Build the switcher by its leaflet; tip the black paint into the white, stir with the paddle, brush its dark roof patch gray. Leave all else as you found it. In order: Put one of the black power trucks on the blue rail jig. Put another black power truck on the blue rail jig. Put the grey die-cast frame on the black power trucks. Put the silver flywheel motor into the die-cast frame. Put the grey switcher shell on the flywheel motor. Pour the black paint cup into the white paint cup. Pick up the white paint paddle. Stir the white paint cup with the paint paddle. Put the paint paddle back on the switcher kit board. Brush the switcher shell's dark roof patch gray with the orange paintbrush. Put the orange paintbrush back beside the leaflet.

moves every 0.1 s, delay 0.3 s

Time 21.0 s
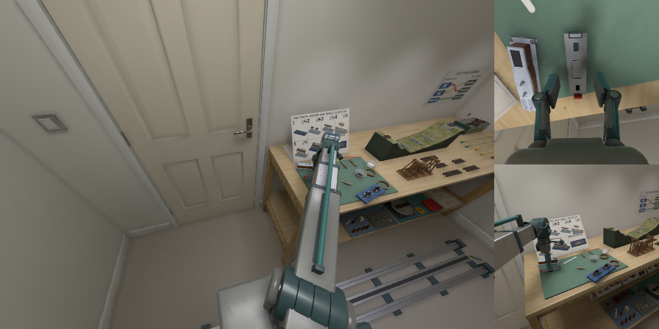C545 R600674411500600500503500400050e590619388

R500521499
R500522499
R500518500
R500513500
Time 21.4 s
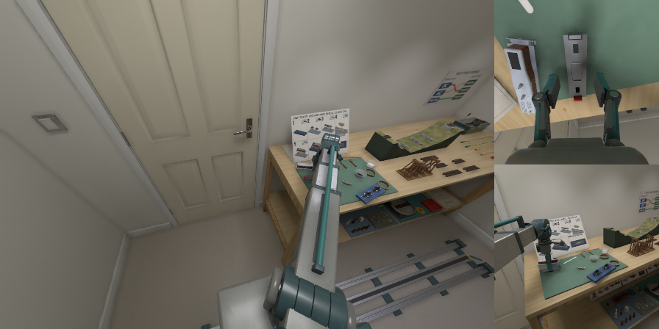C545 R600678411500600500503500400050e590622388

hold
R500504500
hold
R500501500500500500460
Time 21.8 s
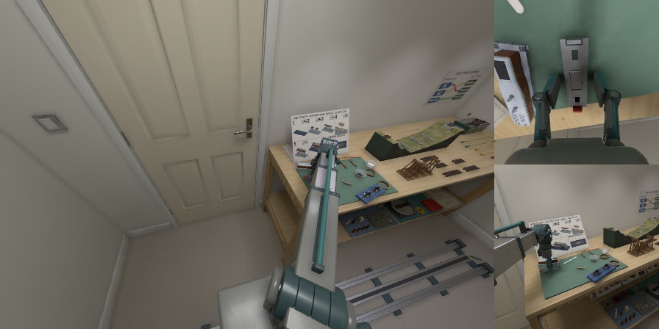C545 R600683411500600500503500400050e590626388

R500500500500500500460
R500500500500500500460
R500500500500500500460
R500500500500500500462
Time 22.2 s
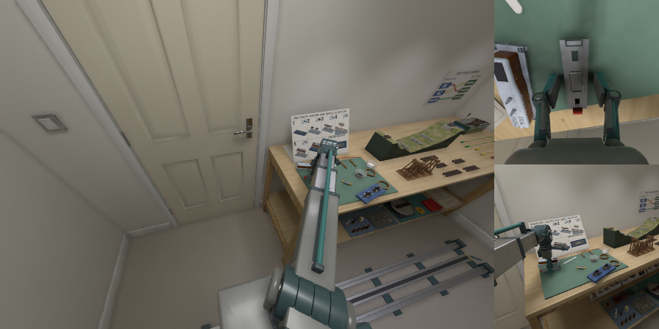C545 R600683411500600500503500400048e590626388

hold
hold
hold
hold
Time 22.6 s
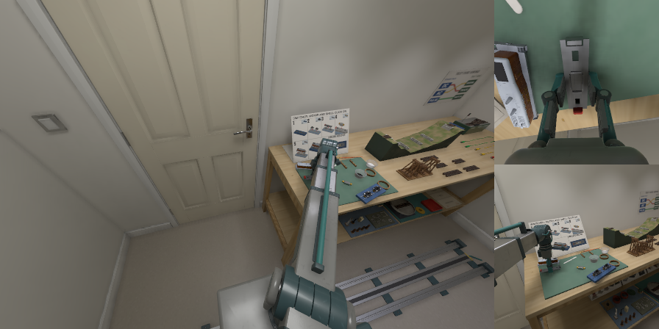C545 R600683411500600500503500400031e590626388

hold
R500487500
R502473500
R512459496500498500500
R525454490500495500500
R545466482500492500500
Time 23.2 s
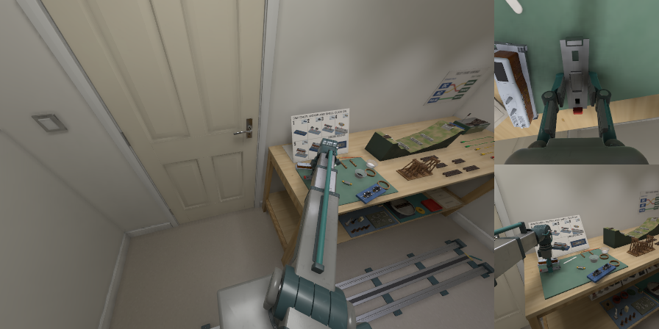C545 R600682411500600500503500400031e590624388

R561481475500489500500
R572494471500487500500
R576499469500486500500
R577500469500486499500
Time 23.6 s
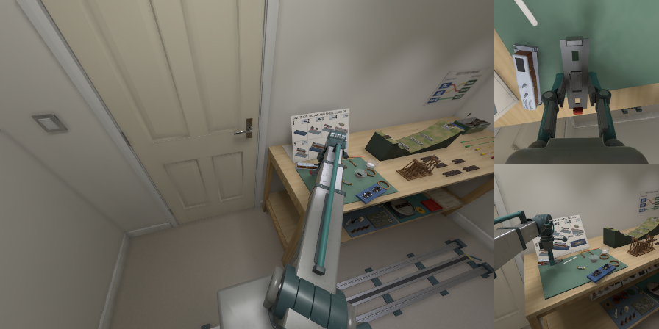C545 R609668407500600500509500400031e601613384

R577500469500486499500
R577500469500486499500
R576500469499486500500
R573502470499487500500
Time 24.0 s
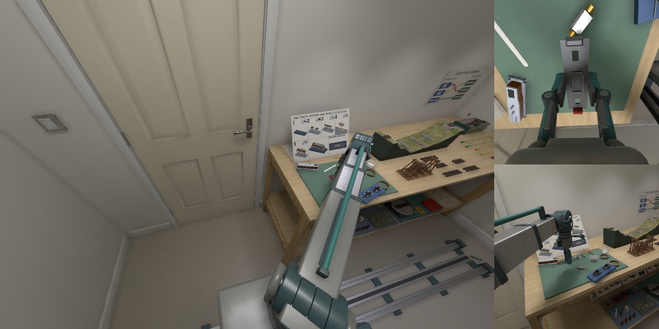C545 R634668397499600501524501403031e623613376

R567505472499488499500
R550513479500491499500
R532519487500494499500
R514516494
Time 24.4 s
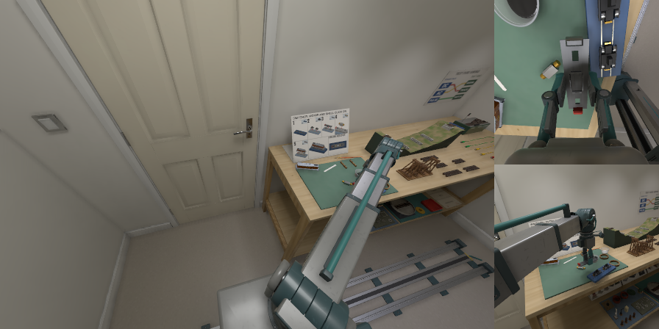C545 R659668387499600500539500408031e645614369

R505510498
hold
R500500500
hold
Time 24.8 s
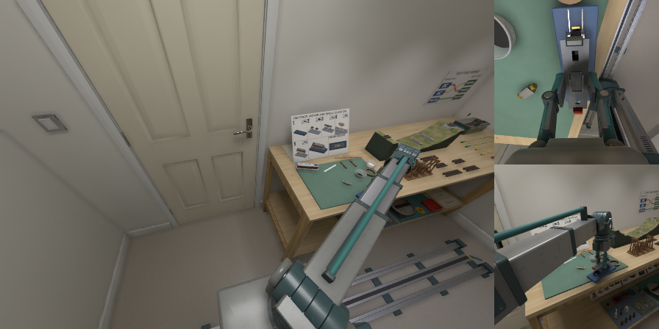C545 R670673383499600500546500411031e651618366

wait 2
R499506500
R499512500
R499514500
R500510500
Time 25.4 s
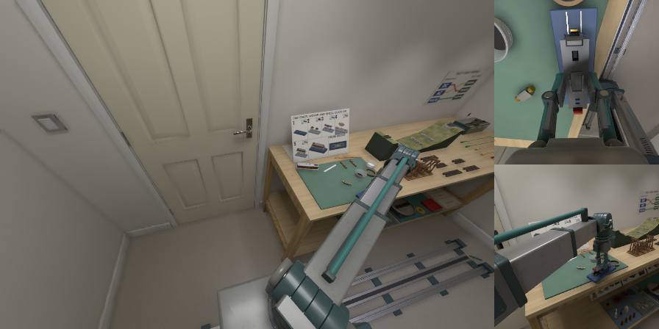C545 R670674383500600500546500411031e651618366

R500506500
hold
R500502500
hold
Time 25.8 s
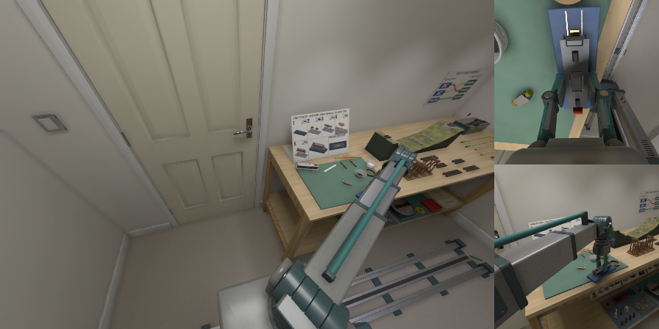C545 R670678383500600500546500411031e651622366

hold
R500502500500499500513
hold
hold
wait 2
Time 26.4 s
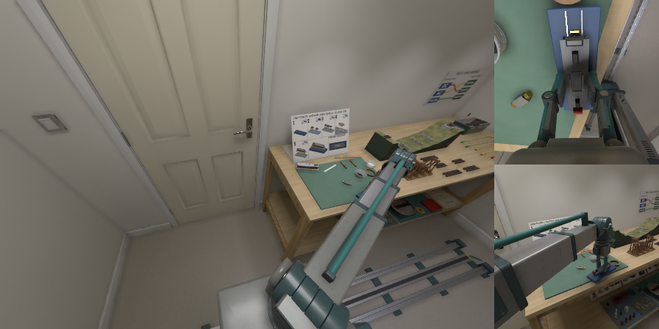C545 R670678383500600500546500411031e651622366

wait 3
R500487500
R499474500500503500516
R495463503498515501500
R490463507496529502500
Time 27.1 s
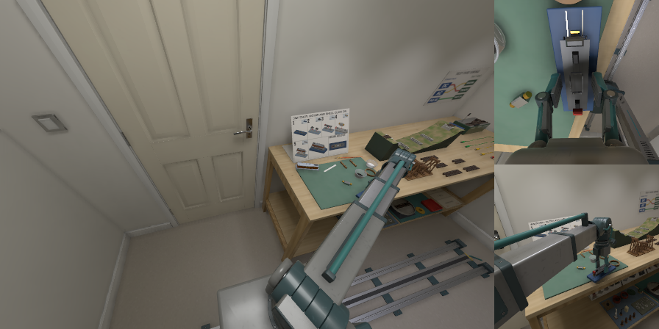C545 R670679383500600500546500411044e651622366

R486474511494542502500
R483486514493551501500
R481496514492555500500
R481500515491557500500
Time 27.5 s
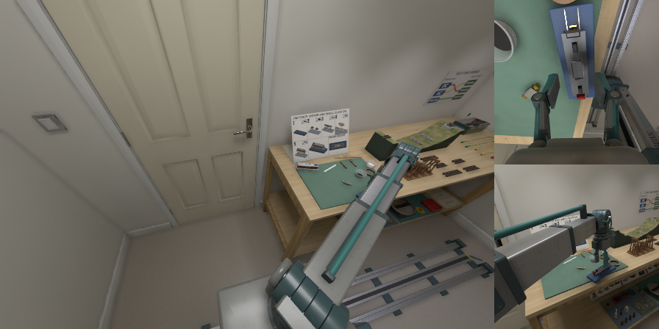C545 R668668384498600498529498404060e650612369

R481500515490557499500
R481500515489557498500
R481500514488557496500
R480500515488557495500
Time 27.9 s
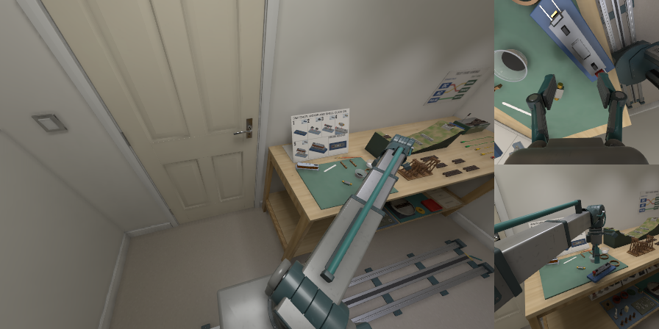C545 R662665389494599491468490406060e647611377

R481500515488557494500
R481500515487557493500
R481500515486556492500
R481501514486556491500
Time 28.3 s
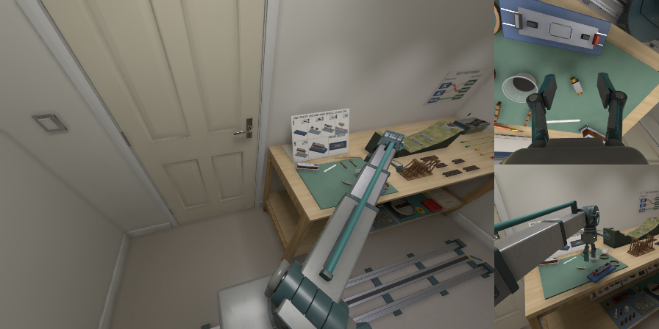C545 R655665394490598483417482447060e644612386

R481505514485555490500
R482511514486551490500
R486520510489538492500
R492526507493523495500
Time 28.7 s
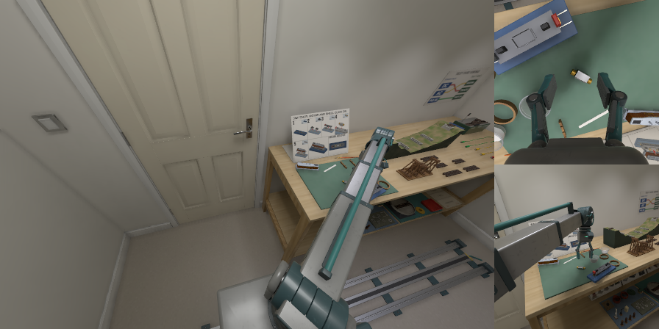C545 R649666399486596475401488509060e641613394

R496521502
R499512501
R500504500
hold
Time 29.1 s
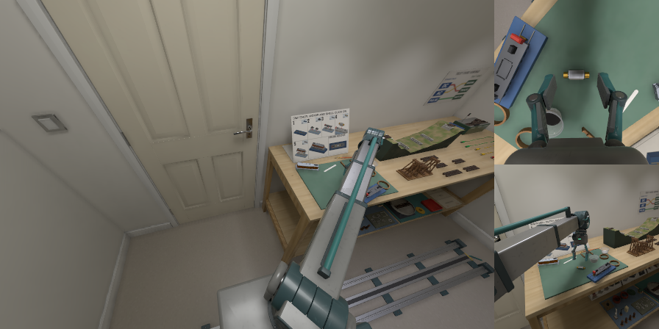C545 R645672402483594470413500550060e640620399

hold
hold
hold
R501509500500499500500
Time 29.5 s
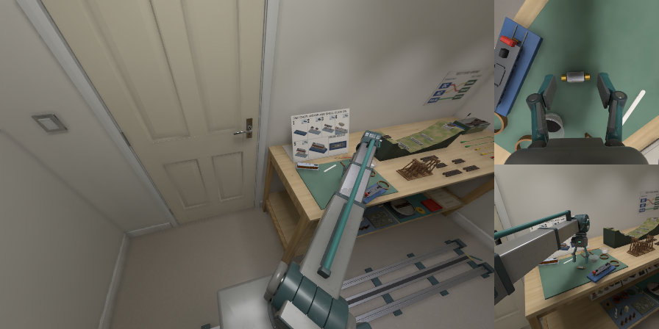C545 R645674402482594470414500551060e640621399

R503517500500498500500
R503523500
R502521500
R500515500
R500510500
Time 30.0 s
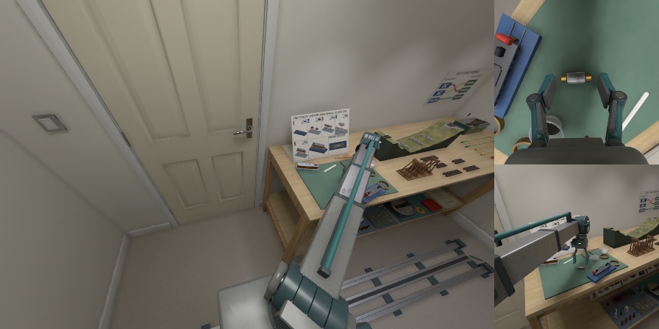C545 R645678402483594470413500549060e640625399

hold
R500502500
hold
R500500500500500500460
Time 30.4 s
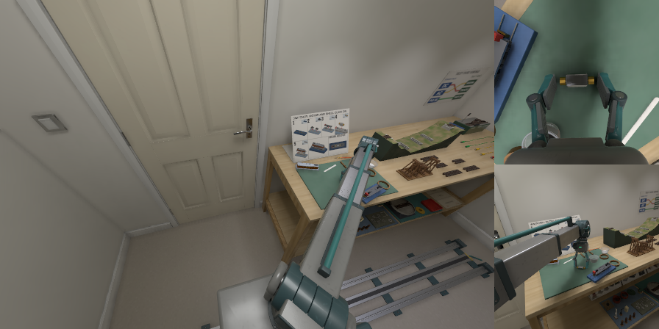C545 R645682402483594470413500549060e640629399

R500500500500500500460
R500500500500500500460
hold
R500500500500500500460
R500500500500500500490
R500500500500500500490
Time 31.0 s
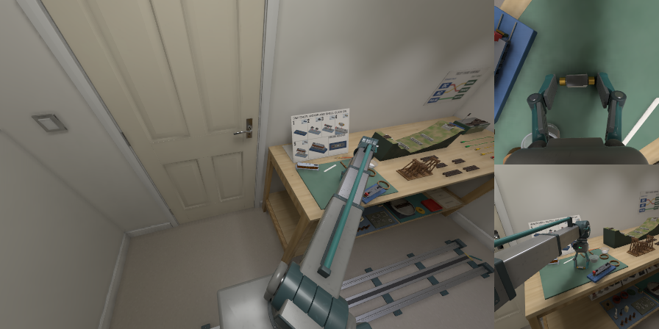C545 R645682402483594470413500549050e640629399

R500500500500500500490
hold
hold
hold
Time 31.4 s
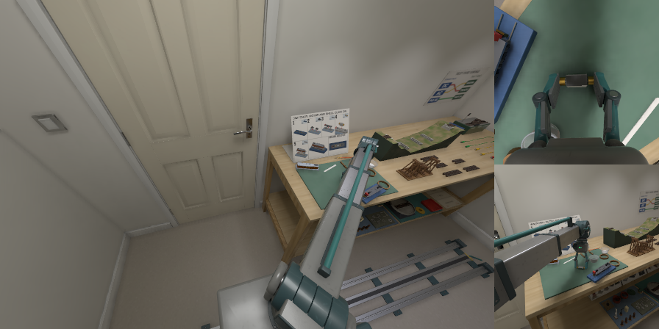C545 R645682402483594470413500549049e640629399

hold
R500497500510500494500
R499494499520500489500
R498495497533500482500
R497497496540500477500
R498500496545500474500
R497499497547500473500
